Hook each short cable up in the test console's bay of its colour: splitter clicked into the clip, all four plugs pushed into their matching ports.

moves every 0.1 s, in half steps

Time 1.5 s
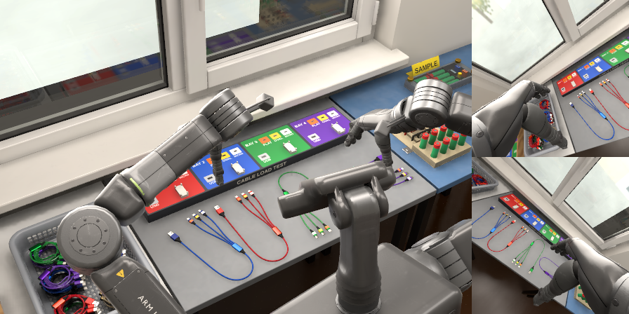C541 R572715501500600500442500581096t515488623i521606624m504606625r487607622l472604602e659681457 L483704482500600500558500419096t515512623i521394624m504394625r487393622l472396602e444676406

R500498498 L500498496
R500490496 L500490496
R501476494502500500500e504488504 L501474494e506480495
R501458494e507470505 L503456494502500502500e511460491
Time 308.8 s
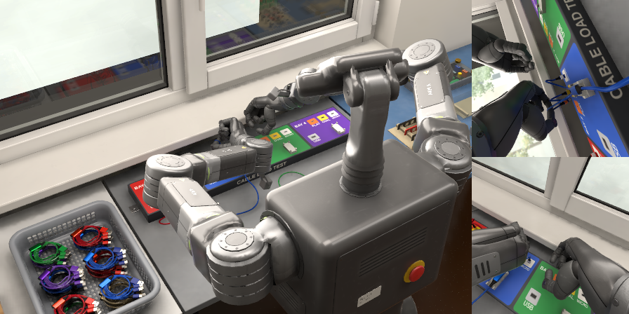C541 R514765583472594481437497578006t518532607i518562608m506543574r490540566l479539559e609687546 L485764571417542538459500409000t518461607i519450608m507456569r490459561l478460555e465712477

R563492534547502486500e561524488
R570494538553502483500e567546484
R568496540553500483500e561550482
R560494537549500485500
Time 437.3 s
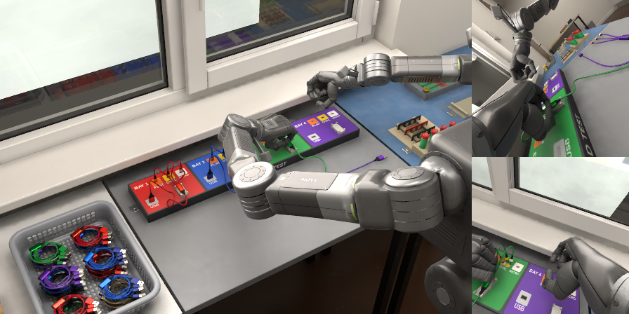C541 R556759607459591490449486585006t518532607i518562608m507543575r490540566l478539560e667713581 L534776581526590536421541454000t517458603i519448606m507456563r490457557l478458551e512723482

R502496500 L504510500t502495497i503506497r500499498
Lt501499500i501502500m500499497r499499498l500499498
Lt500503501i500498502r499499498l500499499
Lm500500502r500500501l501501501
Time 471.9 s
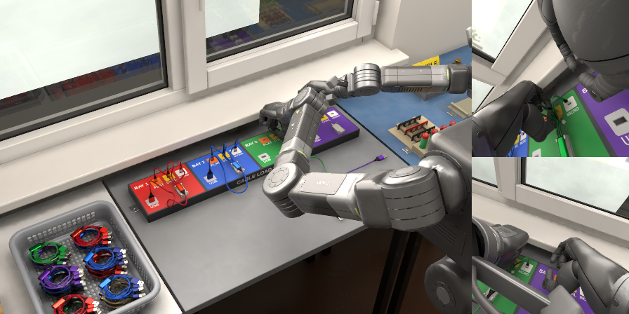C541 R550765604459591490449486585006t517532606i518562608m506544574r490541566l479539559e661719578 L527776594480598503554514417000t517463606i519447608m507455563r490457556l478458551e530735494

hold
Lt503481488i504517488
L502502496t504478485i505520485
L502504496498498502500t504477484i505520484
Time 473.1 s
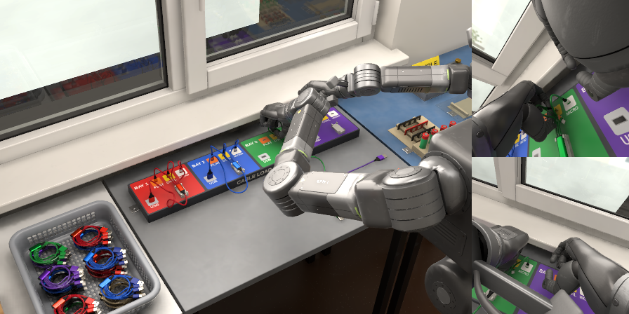C541 R550765604459591490449486585006t517532606i518562608m506544574r490541566l479539559e661719578 L527776593478597503555515418000t517462606i519447608m507455563r490457556l478458551e530734495

L502504498
L502498498
L500496498500500498500
L498498496502500496500
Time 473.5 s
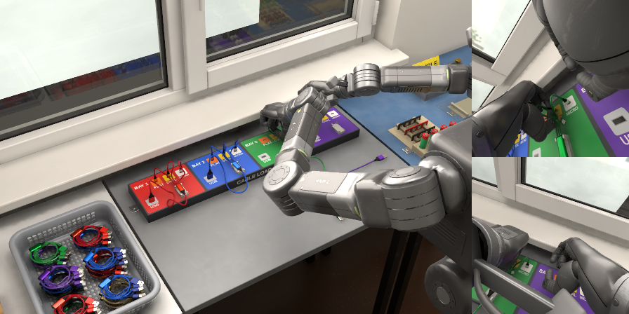C541 R550765604459591490449486585006t517532606i518562608m506544574r490541566l479539559e661719578 L527776593479598502555514417000t517462606i519447608m507455563r490457556l478458551e530734495

hold
L500500496502500500500
L500502498500500502500
L500504498
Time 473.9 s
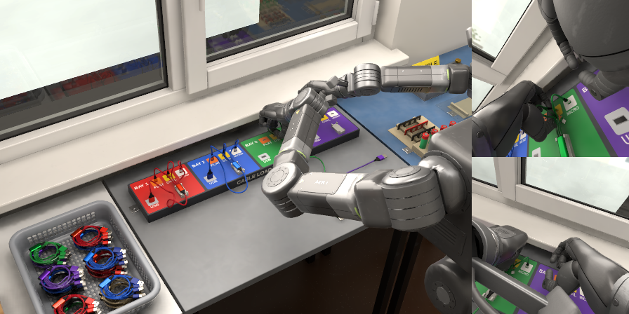C541 R550764604459591490449486585006t517532606i518562608m506544574r490541566l479539559e661719578 L526776593480598503555514418000t517462606i519447608m507455563r490457556l478458551e529735494

hold
hold
hold
L502506496498500502500t505472479i506525478
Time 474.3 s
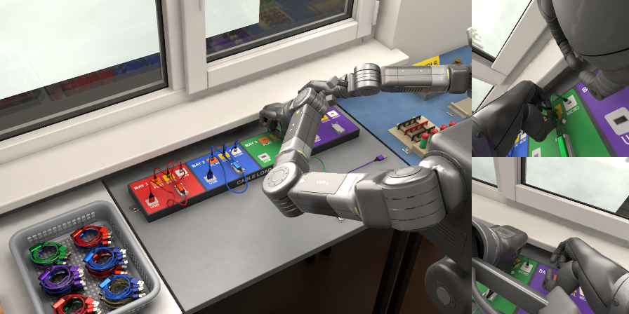C541 R550765604459591490449486585006t517532606i518562608m506544574r490541566l479539559e661719578 L526776593479598503555514418000t517462606i519447608m507455563r490457556l478458551e529735494

L502510496t505471478i507526477
L502512496498500502500t505471477i507526476
L502514498498500502500
L502516496
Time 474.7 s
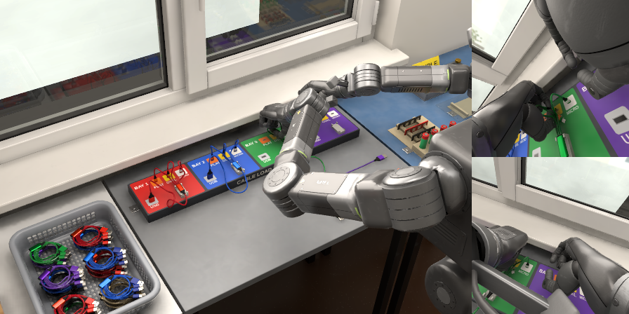C541 R550764604459591490449486585006t517532606i518562608m506544574r490541566l479539559e661719578 L526776593478598503555515418000t517461606i519446608m507455563r490457556l478458551e530735494

L502516496496500502500
L502518496
L504512498498500502500
L504506498t507476480i506524479
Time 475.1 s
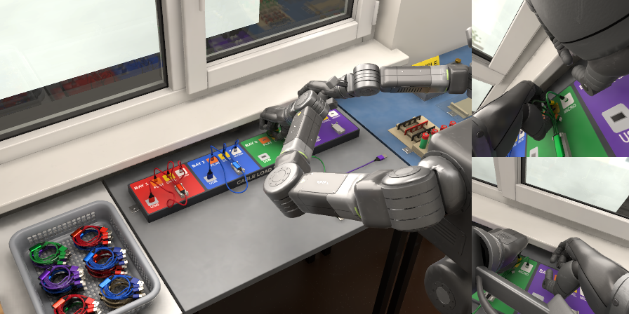C541 R550765604459591490449486585006t517532606i518562608m506544574r490541566l479539559e661719578 L526779593477597501555514417000t515457605i519449607m507455563r490457556l478458551e530735495

Lt507476480
Lt507475480i506525478
Lt507475479
Li506525477
L500498498
hold
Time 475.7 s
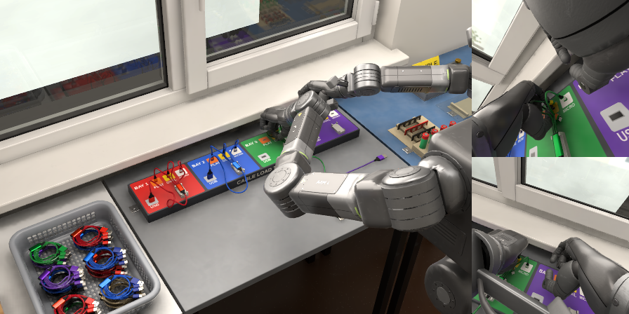C541 R550765604459591490449486585006t517532606i518562608m506544574r490541566l479539559e661719578 L527779593477597501554514417000t515457605i519449607m507455563r490457556l478458551e531735495

hold
hold
hold
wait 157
L502496500t507478482i506522480m500500501r500500501
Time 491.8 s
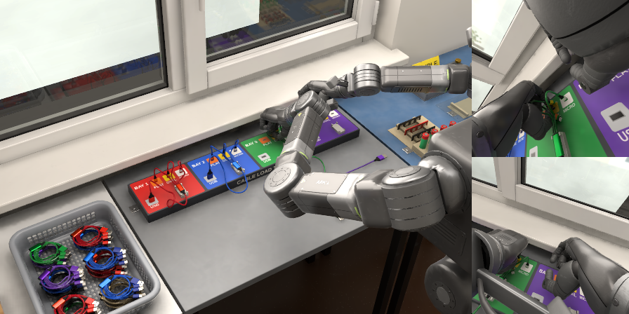C541 R550765604459591490449486585006t517532606i518562608m506544574r490541566l479539559e661719578 L526779593477597501555514417000t515457605i519449607m507455563r490457556l478458551e530735495

Lt504491492i502510491m500501505r500501504l500501501
L500494498t503506501i499494499m500501506r500502508l500501504
L500494498502502498500t502511503i498489501m500501506r500501505l501502507
L502492500511506491500t503513504m499500506l501502506
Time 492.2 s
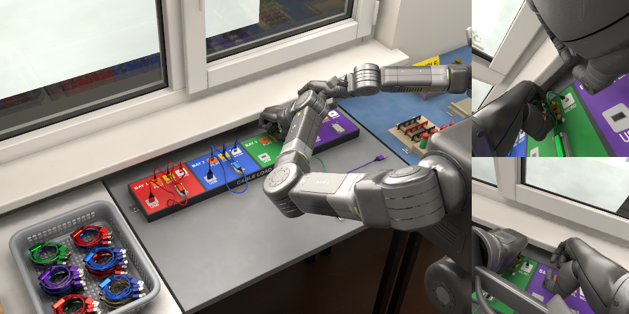C541 R550765604459591490449486585006t517532606i518562608m506544574r490541566l479539559e661719578 L526778593478597502554514417000t517461606i518442607m507456569r490459563l479460556e530735494

L502492502520510482500t502512502i499494501m499500505r500500502
L504492502526514477500t501510501m500501503l500500502
L504492502526514475500t501509501m500500502r500500502
L504494502526514475500r500500502l500500501
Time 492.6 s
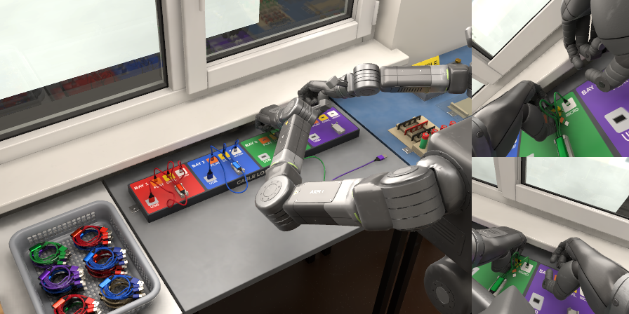C541 R550765604459591490449486585006t517532606i518562608m506544574r490541566l479539559e661719578 L527777595492598518550520416005t518468606i518438608m506457573r490459564l479461559e526738487

L504492502526514477500t500507501
L504494500517510484500r500501501
L504496498507504493500t500505500
L504496498t500504501
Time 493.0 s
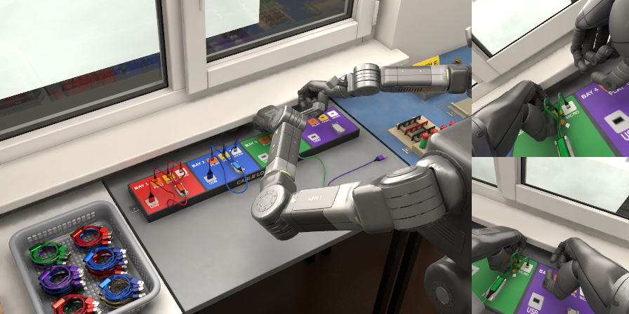C541 R550765604459591490449486585006t517532606i518562608m506544574r490541566l479539559e661719578 L527777596504595529547524415008t518470605i518438608m506457574r490460566l479461560e524740482

hold
Lt500503501
hold
L502496496502504500500t500502500
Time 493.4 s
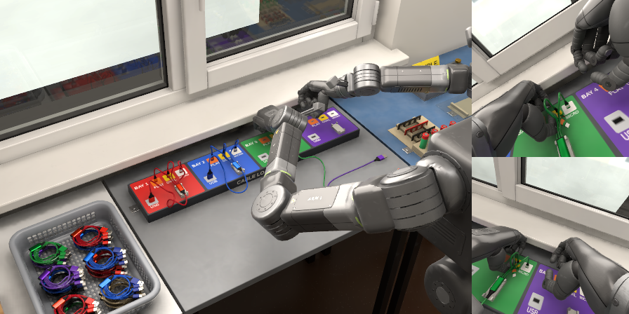C541 R550765604459591490449486585006t517532606i518562608m506544574r490541566l479539559e661719578 L527777596504595530546524415007t518469606i518438608m506457574r490460566l479461560e524740482

L495494494510514495500
L489492491515524491500t499503500
L483492488517530486500t499503500
L479490488517530486500t499499500
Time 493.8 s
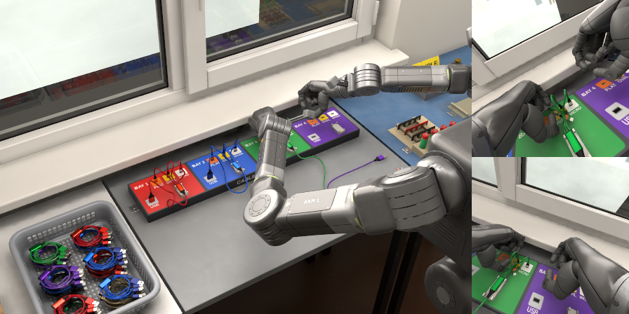C541 R550764604459591490449486585006t517532606i518562608m506544574r490541566l479539559e661719578 L526776594514592536535529411010t517472606i518438608m506457574r490460566l479461560e519738477

L477488490517528486500t500496500
L477476492509518491500
L475460490498502496500t500498501e484478496
L483452490486490501500
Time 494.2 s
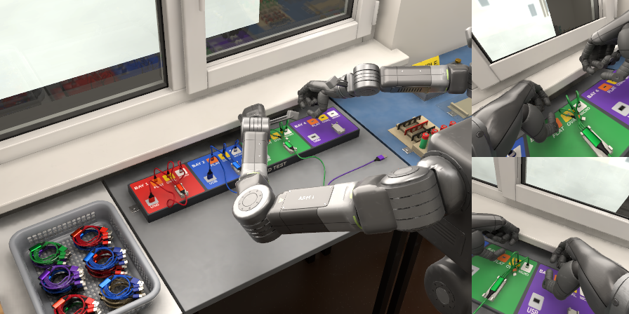C541 R550765604459591490449486585006t517532606i518562608m506544574r490541566l479539559e661719578 L521771593525589539526532409006t517468606i518438608m506457574r490460566l479461560e513732474

L489458489480482506500
L493470493485484507500
hold
hold
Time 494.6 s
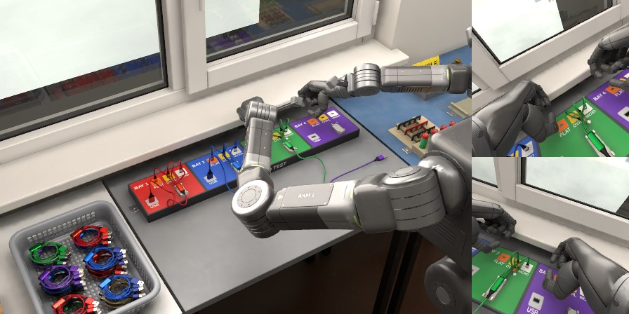C541 R550765604459591490449486585006t517532606i518562608m506544574r490541566l479539559e661719578 L518766591518593532534524409006t517468607i518438608m506457574r490460566l479461560e513730475

hold
hold
L506496503495512513500t500502500i499497500
L513492507492524525500
L519488510489536535500i500498500
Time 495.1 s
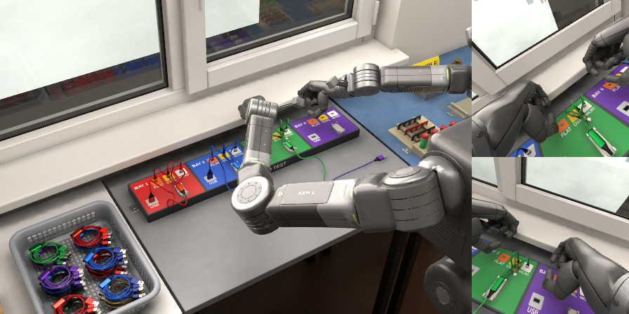C541 R550765604459591490449486585006t517532606i518562608m506544574r490541566l479539559e661719578 L519765592513595528524524406009t517470607i518436608m506456574r490460566l479461560e512728477

L521492510486542542500
L521492510484544546500
L523492510484546548500
L523498510484546548500
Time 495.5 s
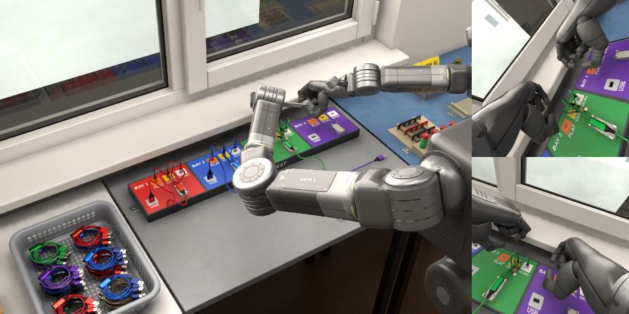C541 R550765604459591490449486585006t517532606i518562608m506544574r490541566l479539559e661719578 L522764594489598517487516402010t517470607i518435608m506456574r490460566l479461560e513721484

L521506508484544544500
L517524506487534533500
L510540503494522521500
L506550499497512510500
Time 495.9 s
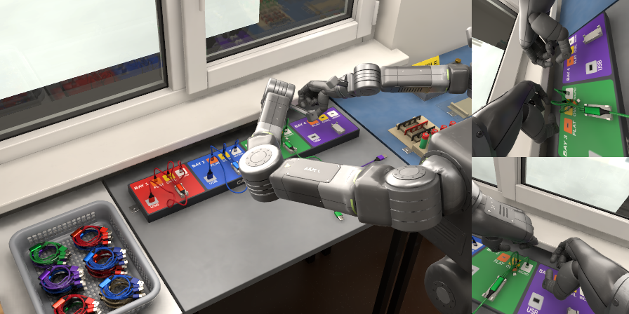C541 R550765604459591490449486585006t517532606i518562608m506544574r490541566l479539559e661719578 L525769595469594514461501408010t517470607i518435608m506456574r490460566l479461560e516719490

L504544498
L502534498
L502526500
L502514498
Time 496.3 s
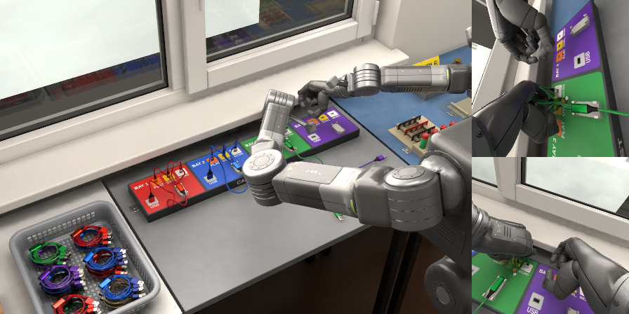C541 R550765604459591490449486585006t517532606i518562608m506544574r490541566l479539559e661719578 L525778595468594514459500409010t517470607i518435608m506456574r490460566l479461560e518722491

hold
hold
hold
Lt500497500i500503500
Lt500495500i500505500
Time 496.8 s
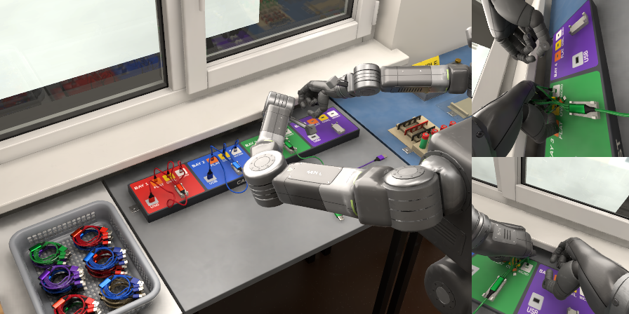C541 R550765604459591490449486585006t517532606i518562608m506544574r490541566l479539559e661719578 L525778595468594515459500409008t517469607i518437608m506456574r490460566l479461560e518723491

hold
Li501505500
Li501505500
Lt500499500i500505500
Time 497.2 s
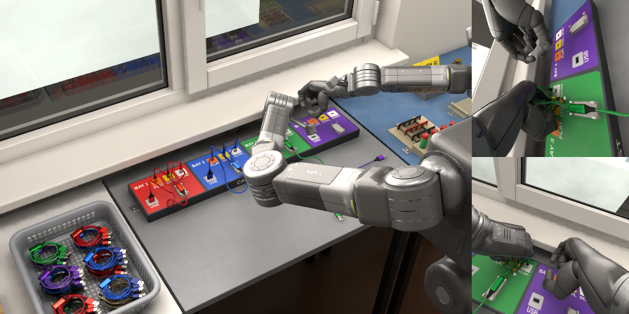C541 R550765604459591490449486585006t517532606i518562608m506544574r490541566l479539559e661719578 L525778595468594515459500409001t517465607i519443608m506456574r490460566l479461560e518723491

Lt500498500i500505500
Lt500497500i500505500
Li501505499
Lt500497499
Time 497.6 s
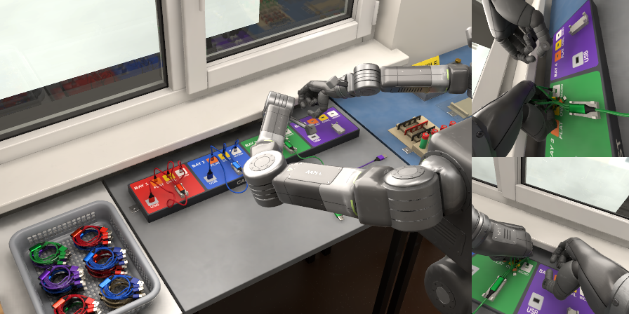C541 R550765604459591490449486585006t517532606i518562608m506544574r490541566l479539559e661719578 L525778595468594515459500409000t517463607i519447608m506456574r490460566l479461560e518723491

Lt500496499i501505498
Lt500495500
hold
Lt500495500
Lt501494499
